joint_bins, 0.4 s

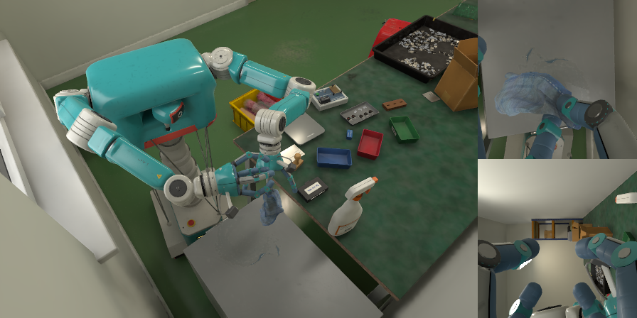R joints 121 15 -129 47 78 45 -67, 622 163 1149, 21 98 1, -70 15 -69, 44, tips 0 -29 123, 28 0 123, 0 29 123, -28 0 123. L joints 73 53 -42 98 -106 89 22, 567 205 966, 39 -20 -90, 76 -49 43, 0, tips 0 9 125, 75 0 122, 0 -3 127, -75 0 122. Torso joints 346. Camera 1002 -49 1756, -58 22 -79, 41 91 -5

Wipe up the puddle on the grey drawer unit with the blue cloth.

128 128 128 128 128 128 128 89 128 128 128 128 128 128 128 128 128 128 128 128 128 128 128 128 128 128 128 0 128 128 128 128 128 128 128 128 128 128 128 128 128
